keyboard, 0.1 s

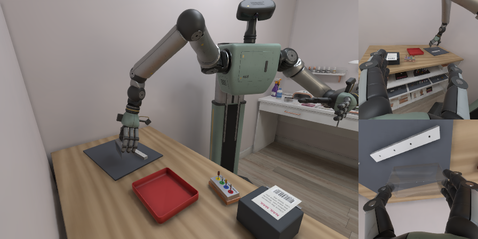R -251 363 711, -27 94 -19, 54 -1 -84, 105, tips 0 -64 145, 23 59 147, 0 59 147, -23 59 146. L 543 187 663, -97 7 -25, -25 -5 97, 126, tips 0 76 145, 23 -74 147, 0 -74 147, -23 -74 147. Base. Camera 453, 0 33 94, 100 1 0

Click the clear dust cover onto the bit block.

R> d3 r7 s1 q1 x14
